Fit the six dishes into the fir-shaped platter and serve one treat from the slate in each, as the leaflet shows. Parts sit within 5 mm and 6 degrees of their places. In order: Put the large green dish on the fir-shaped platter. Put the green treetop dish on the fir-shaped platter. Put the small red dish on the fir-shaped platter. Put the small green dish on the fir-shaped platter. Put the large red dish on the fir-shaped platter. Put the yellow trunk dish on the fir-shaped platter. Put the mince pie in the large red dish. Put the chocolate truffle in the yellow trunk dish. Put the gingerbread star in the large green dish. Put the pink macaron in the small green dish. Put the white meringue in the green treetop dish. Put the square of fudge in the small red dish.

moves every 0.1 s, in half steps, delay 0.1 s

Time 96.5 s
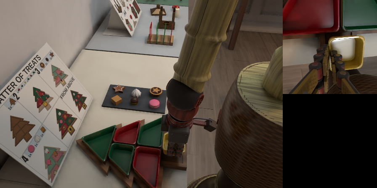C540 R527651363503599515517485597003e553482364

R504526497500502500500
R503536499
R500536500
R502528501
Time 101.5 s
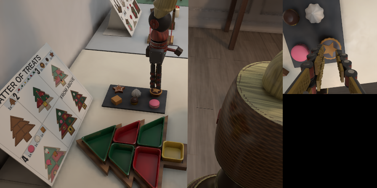C540 R519653454500600500528500596031e550486433

R502508501
R503508499500502500500
R503508499
R503508499
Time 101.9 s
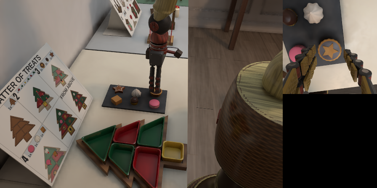C540 R519655454500600500529500596065e548488434

R502508501
R502506501
R501508498
R503512499
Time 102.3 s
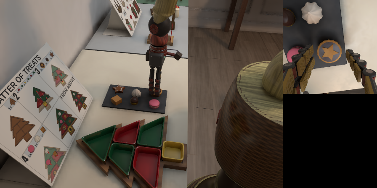C540 R519658454500600500529500596066e547490435

R503516499
R503514499
R501508498
R501502498
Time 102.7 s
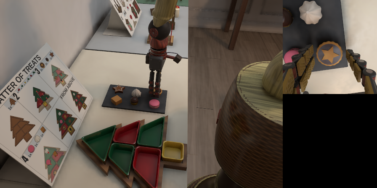C540 R519661454500600500529500596066e546493436

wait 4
R502496501500500500484
hold
hold
hold
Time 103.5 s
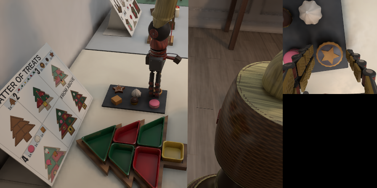C540 R519661454500600500529500596066e546493436

hold
hold
hold
hold
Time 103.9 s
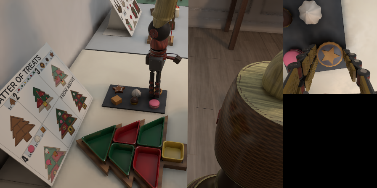C540 R519661454500600500529500596053e546493436

R503494499
R503480499
R501462494
R497438476
R494432450500496500500
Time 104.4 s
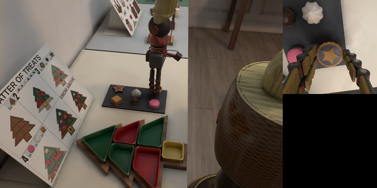C540 R518652451500600500529500596053e549487432

R488448418500490500500
R486472392500486500500
R482488381498484499500
R483494379498482499500
